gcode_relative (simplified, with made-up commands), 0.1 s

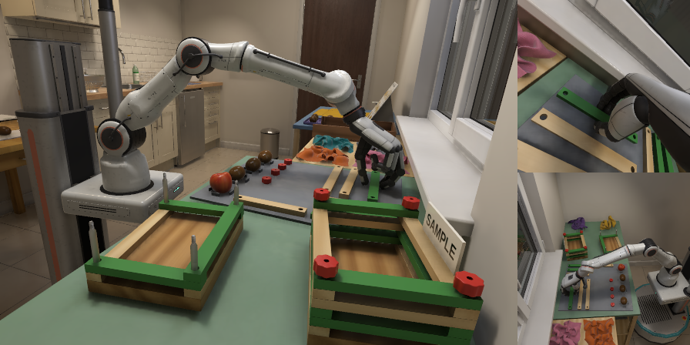R 859 39 29, 0 0 -100, 99 -16 0, 30, tips 21 41 177, 34 91 178, 9 92 178, -14 57 94, -31 55 84. Base. Camera 689 -908 347, -18 93 -32, 98 20 4

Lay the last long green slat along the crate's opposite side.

G91 G1 X0.0 Y0.0 Z0.0 A0.0 B0.0 C0.0 S19.2
